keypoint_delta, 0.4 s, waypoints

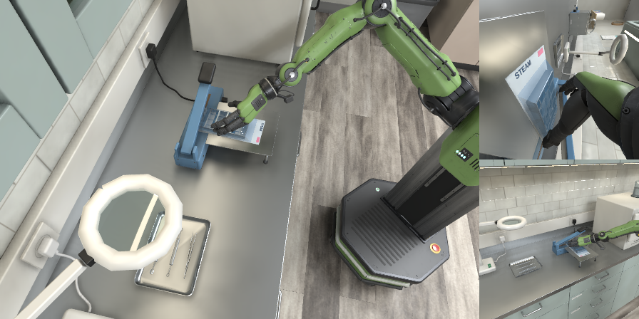R -24 761 628, -80 57 20, -28 -6 -96, 96, tips 15 -12 123, 21 106 124, 4 106 125, -13 107 122. Camera 854, 2 85 53, 100 -2 0

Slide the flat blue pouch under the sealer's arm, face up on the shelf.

R501518495507498507497499509t500500500i500500500m500500500r500500500
